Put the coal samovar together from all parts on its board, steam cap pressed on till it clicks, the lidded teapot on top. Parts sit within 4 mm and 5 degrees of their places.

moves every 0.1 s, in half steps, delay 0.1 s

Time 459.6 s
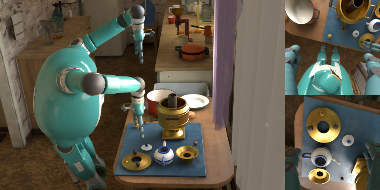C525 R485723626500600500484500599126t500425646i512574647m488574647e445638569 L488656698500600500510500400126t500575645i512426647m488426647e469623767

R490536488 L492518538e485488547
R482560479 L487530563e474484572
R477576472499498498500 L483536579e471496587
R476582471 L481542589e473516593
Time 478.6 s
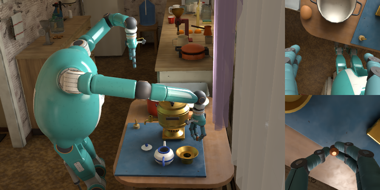C525 R561751646500600500446500584009t500487645i512512646m488513647e491674629 L476684756500600500510500400126t500575645i512426647m488426647e439635821

R502402459
R486402462
R472404476e480420436
R459404495
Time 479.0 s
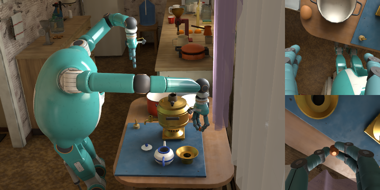C525 R562731638500600500446500584009t500487645i512512646m488513647e490661620 L476684756500600500510500400126t500575645i512426647m488426647e439635821

R449414520
R441426539
R438434554
R436438561
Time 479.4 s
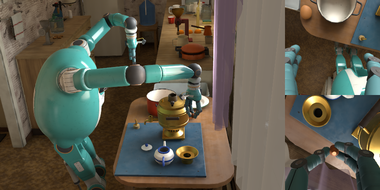C525 R551712641500600500446501584009t500487645i512512646m488513647e484645609 L476684756500600500510500400126t500575645i512426647m488426647e439635821

R436446567
R435450572
R435454575
R435460575
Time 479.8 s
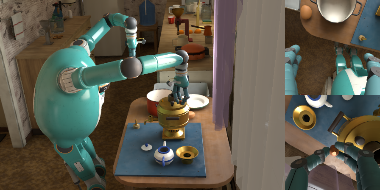C525 R537700655500600499446501584009t500487645i512512646m488513647e481636607 L476684756500600500510500400126t500575645i512426647m488426647e439635821

R434468576
R434480576
R440508569
R453536555e508496525
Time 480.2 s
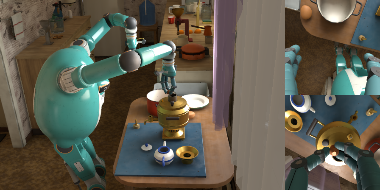C525 R523693671500600499446501584009t500487645i512512646m488513647e480630610 L476684756500600500510500400126t500575645i512426647m488426647e439635821

R472550532e510510515
R489542512e508516504
R499526498e504512499
hold
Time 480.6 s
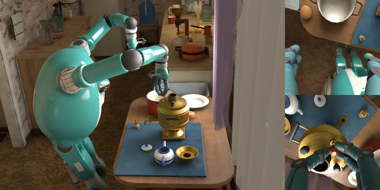C525 R516702679500600499446501584009t500487645i512512646m488513647e482632614 L476684756500600500510500400126t500575645i512426647m488426647e439635821

R500500500
hold
hold
R500508500
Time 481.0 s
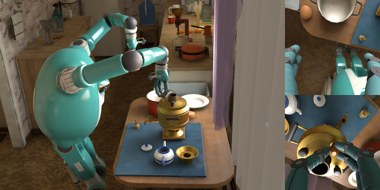C525 R516703679500600499446501584009t500487645i512512646m488513647e482632614 L476684756500600500510500400126t500575645i512426647m488426647e439635821

R500516500
R500520500
R501518502502500499500
R500516500
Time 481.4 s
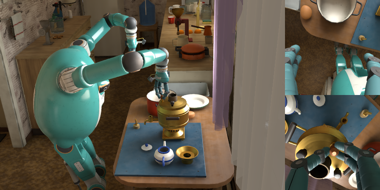C525 R516706679500600499446501584009t500487645i512512646m488513647e483634614 L476684756500600500510500400126t500575645i512426647m488426647e439635821

R500512500
R500506500
Rt500511495m500491497
hold
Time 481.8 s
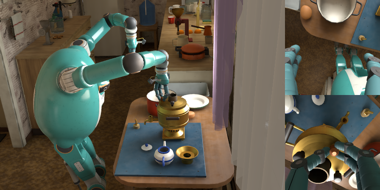C525 R516708679501600500446500584008t500488645i512512646m488513647e483634614 L476684756500600500510500400126t500575645i512426647m488426647e439635821

R500502500
Rt500508497i500494498m500493498
R500500500t500503499i500498499m500498499
R500498500t500499500i500501500m500501500
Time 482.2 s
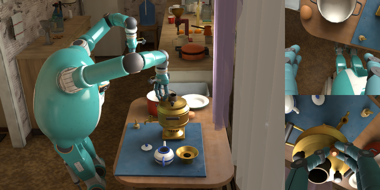C525 R516708679501600500446500584009t500488645i512512646m488513647e483634614 L476684756500600500510500400126t500575645i512426647m488426647e439635821

Rt500498500i500502500m500502500
Rt500497500i500503500m500503500
Rt500496500i500504500m500504500
R500498500t500492500i500508500m500508500
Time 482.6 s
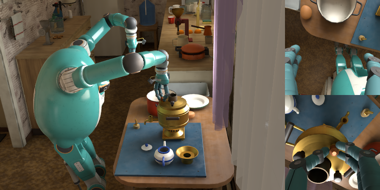C525 R516708679500600500446500584014t500485645i512515646m488516647e483634614 L476684756500600500510500400126t500575645i512426647m488426647e439635821

R500490500i500506500m500505500
R500480500
R500474500
R501472502
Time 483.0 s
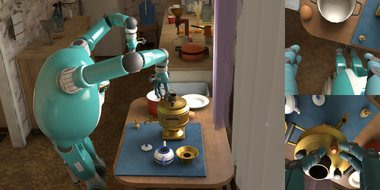C525 R516705679501600500446500584027t500477646i512521646m488522647e482633614 L476684756500600500510500400126t500575645i512426647m488426647e439635821

R503482500
R502494499t500504500i500496500m500495500
R500502500t500505500i500495500m500494500
Rt500505500m500494500
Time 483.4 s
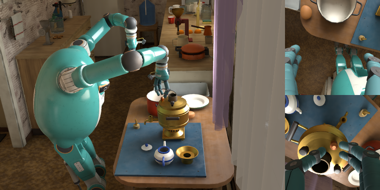C525 R517702679501600500446500584024t500479646i512520647m488520647e482632613 L476684756500600500510500400126t500575645i512426647m488426647e439635821

R500504500t500505500i500495500m500494500
R500506500t500505500i500495500m500494500
Rt500505500i500495500m500494500
Rt500505500i500495500
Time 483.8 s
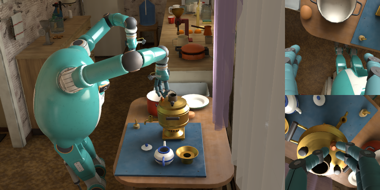C525 R517703679501600500446500584011t500485645i512514647m488513647e482632614 L476684756500600500510500400126t500575645i512426647m488426647e439635821

Rt500502499i500498499m500497499
Rt500506498i500496499m500495498
Rt500502499i500499499m500498499
R500506500t500505499i500496499m500496499
R500512500t500507497i500494498m500495498
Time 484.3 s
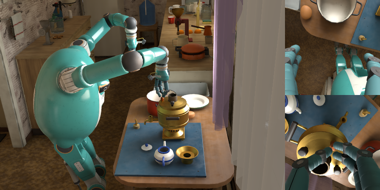C525 R517703679501600500446500584000t500491644i512510646m488507646e482632614 L476684756500600500510500400126t500575645i512426647m488426647e439635821

R500514500t500508497i500494498m500494498
R500514500t500496502i500502502m500505502
R502520499t500494503i500504502m500506502
R500524497500500503500t500493503i500504503m500507503
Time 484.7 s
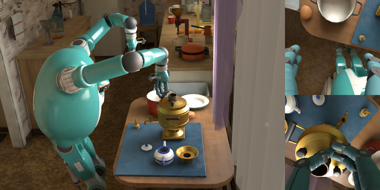C525 R516704679501600500446500584000t500494644i512506644m488504645e482633614 L476684756500600500510500400126t500575645i512426647m488426647e439635821

R500528497t500494502i500505503m500508503
R502530496i500506504m500510504
R502532496i500507505m500511505
R502532496t500501500i500508504m500509504
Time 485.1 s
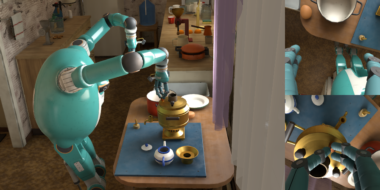C525 R516705679500600501446499584000t500487646i512505643m488504643e483634614 L476684756500600500510500400126t500575645i512426647m488426647e439635821

R503534495t500506497i500503502m500504502
Rt500507497m500503502
R503532495
hold
R503528495
R500512494
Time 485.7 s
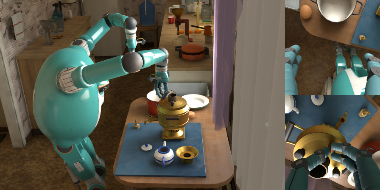C525 R516705679500600501446499584000t500488645i512505642m488503642e483634614 L476684756500600500510500400126t500575645i512426647m488426647e439635821

R495496497497496500500
R465492505498478501500t500501499i500505503m500506503
R435498516500460500500t500491501i500511503m500512503
R419522528500450500500t500487501i500513502m500516502
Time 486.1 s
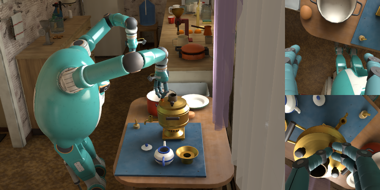C525 R514704679500600500441500581000t500490644i512508645m488506645e482633613 L477684756500600500510500400126t500575645i512426647m488426647e439635821

R427550538501446502500i500511501m500513501
R435566541501446502500
R441570542501446502500
R439572543501444502500
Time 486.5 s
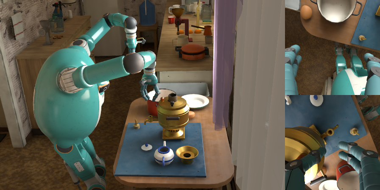C525 R499713686500600500415500553026t500478645i512521647m488521647e484636616 L476684756501600500510500400126t500575645i512426647m488426647e439635821

R439572543501444502500e523534549
R441574542503446500500
R445574541502448499500
R450572537500448500500
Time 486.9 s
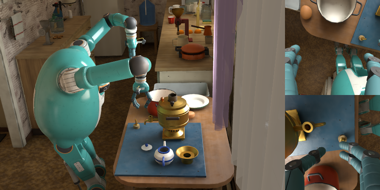C525 R486729696500600500401500514028t500477645i512522647m488522647e489644626 L476684756500600500510500400126t500575645i512426647m488426647e439635821

R456568532501452502500
R468558521501462502500
R483542511502474499500
R495524504502488499500
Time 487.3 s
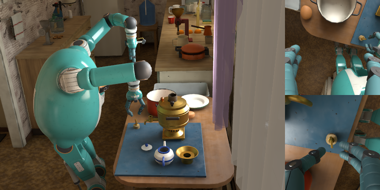C525 R477743702500600500402500479028t500477645i512522647m488522647e492653636 L476684756500600500510500400126t500575645i512426647m488426647e439635821

hold
R500500500
hold
R500502500
R506510500498496501500
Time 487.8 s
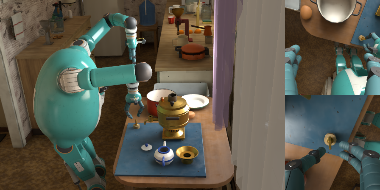C525 R477746703500600500403500474028t500477645i512522647m488522647e492655637 L476684756500600500510500400126t500575645i512426647m488426647e439635821

R508520501498492501500t500504500i500496500m500496500
R508528501501490502500t500505500i500495500m500495500
R506534500501492502500t500502500i500498500m500498500
R502534499t500503499i500497499m500497499
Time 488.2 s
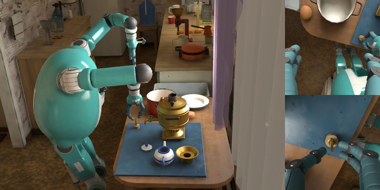C525 R478750703499600500405500469021t500481645i512518647m488519647e492659638 L476684756500600500510500400126t500575645i512426647m488426647e439635821

R498528501t500501500i500498500m500498500e498512510
R498516501t500503499i500497499m500498499e498504507
R500504500t500505499i500496499m500496499
Rt500508497i500494498m500494498
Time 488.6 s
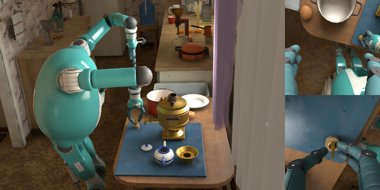C525 R478755703499600500405499468018t500482645i512516646m488517646e492661639 L476684756501600500510500400126t500575645i512426647m488426647e439634821

Rt500499500i500500501m500500501
Rt500501500i500498500m500499500
Rt500500502i500498501m500498501
Ri500496501m500497501
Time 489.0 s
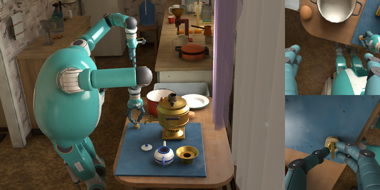C525 R478755703499600500405499468011t500486644i512513646m488514646e492661639 L476684756500600500510500400126t500575645i512426647m488426647e439635821

Rt500502502m500497501
Rt500504500i500495500m500496500
Rt500505500i500494500m500495500
Rt500501500i500494500m500495500
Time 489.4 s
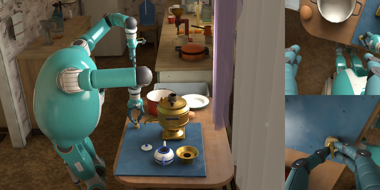C525 R478755703499600500405499468004t500489646i512509647m488510647e492661639 L476684756500600500510500400126t500575645i512426647m488426647e439635821

Rt500502499i500498499m500498499
Rt500506497i500496497m500497498
Rt500510495i500495496m500495497
Ri500494497m500494497
Ri500493497
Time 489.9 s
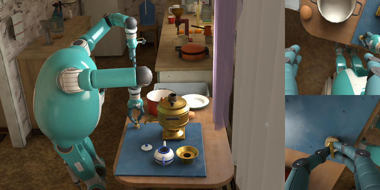C525 R478755703499600500405499468002t500490645i512508647m488509647e492661639 L476684756500600500510500400126t500575645i512426647m488426647e439635821

Rt500508497
hold
hold
R500482500
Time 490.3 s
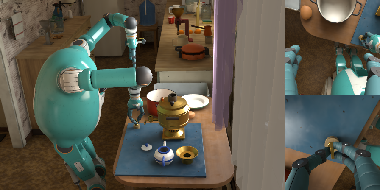C525 R478755703499600500405499468002t500490645i512508646m488509646e492661639 L476684756500600500510500400126t500575645i512426647m488426647e439635821

R502464499
R505452493500496500500
R508448485500488500500
R517442467498478501500
